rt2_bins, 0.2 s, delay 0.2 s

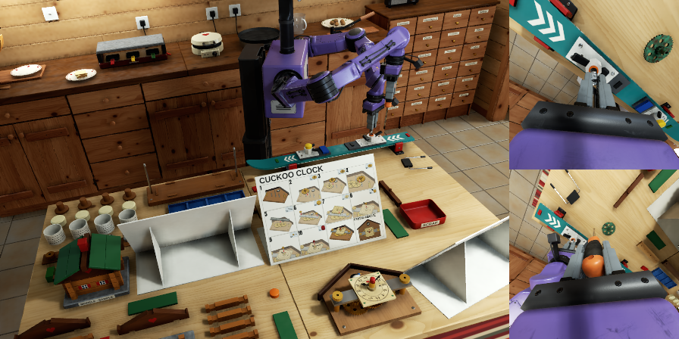R 457 -260 357, 0 0 -100, -27 -96 0, 32. L 414 -126 142, 0 0 -100, -58 -81 0, 12. Base. Camera 246 -1825 1078, -17 80 -57, 98 17 -6

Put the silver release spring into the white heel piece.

0 128 128 128 128 128 128 254 128 128 128 128 128 128 255 128 128 128
